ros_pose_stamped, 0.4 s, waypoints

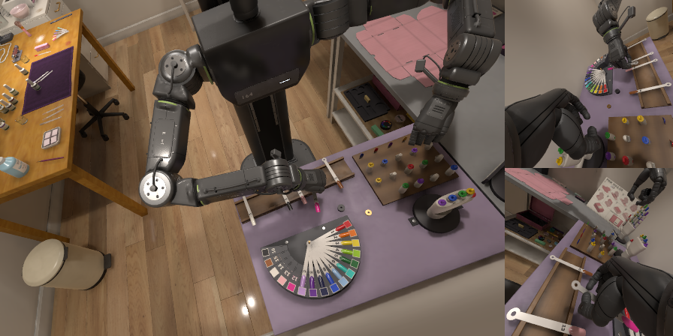R 373 28 77, -17 3 -99, 19 98 -1, 0, tips 15 29 90, 15 47 92, 5 36 58, -8 35 52, -18 34 47. L 417 283 210, 0 0 -100, -59 80 0, 7, tips 14 -25 91, 15 -53 92, 6 -36 63, -8 -34 55, -18 -33 50. Base. Camera 684 -107 809, -51 -2 -86, 30 93 -20
right_pose: {position: {x: 0.3729, y: 0.0284, z: 0.0767}, orientation: {x: -0.095, y: -0.992, z: -0.005, w: 0.085}}
right_gripper: {position: 0.0003}
right_thumb: {thumb_x: 0.0147, thumb_y: 0.0285, thumb_z: 0.0903}
right_index: {index_x: 0.0155, index_y: 0.0465, index_z: 0.0917}
right_middle: {middle_x: 0.0052, middle_y: 0.0362, middle_z: 0.0583}
right_ring: {ring_x: -0.0081, ring_y: 0.0345, ring_z: 0.0518}
right_little: {little_x: -0.0180, little_y: 0.0338, little_z: 0.0471}
left_pose: {position: {x: 0.4166, y: 0.2826, z: 0.2103}, orientation: {x: -0.312, y: 0.950, z: -0.001, w: 0.001}}
left_gripper: {position: 0.0065}
left_thumb: {thumb_x: 0.0144, thumb_y: -0.0254, thumb_z: 0.0907}
left_index: {index_x: 0.0146, index_y: -0.0529, index_z: 0.0922}
left_middle: {middle_x: 0.0056, middle_y: -0.0363, middle_z: 0.0625}
left_ring: {ring_x: -0.0079, ring_y: -0.0338, ring_z: 0.0550}
left_little: {little_x: -0.0183, little_y: -0.0332, little_z: 0.0502}
base: {forward: 0.0000, left: 0.0000, turn_left: 0.000}

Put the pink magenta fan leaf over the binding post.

right_pose: {position: {x: 0.4990, y: -0.0396, z: 0.0759}, orientation: {x: -0.321, y: -0.944, z: -0.025, w: 0.072}}
right_gripper: {position: 0.0000}
right_thumb: {thumb_x: 0.0144, thumb_y: 0.0311, thumb_z: 0.0892}
right_index: {index_x: 0.0156, index_y: 0.0443, index_z: 0.0906}
right_middle: {middle_x: 0.0051, middle_y: 0.0362, middle_z: 0.0582}
right_ring: {ring_x: -0.0089, ring_y: 0.0339, ring_z: 0.0517}
right_little: {little_x: -0.0178, little_y: 0.0339, little_z: 0.0471}
left_pose: {position: {x: 0.4166, y: 0.2828, z: 0.2102}, orientation: {x: -0.312, y: 0.950, z: -0.001, w: 0.001}}
left_gripper: {position: 0.0063}
left_thumb: {thumb_x: 0.0144, thumb_y: -0.0255, thumb_z: 0.0907}
left_index: {index_x: 0.0144, index_y: -0.0528, index_z: 0.0921}
left_middle: {middle_x: 0.0056, middle_y: -0.0363, middle_z: 0.0622}
left_ring: {ring_x: -0.0078, ring_y: -0.0337, ring_z: 0.0545}
left_little: {little_x: -0.0182, little_y: -0.0332, little_z: 0.0495}
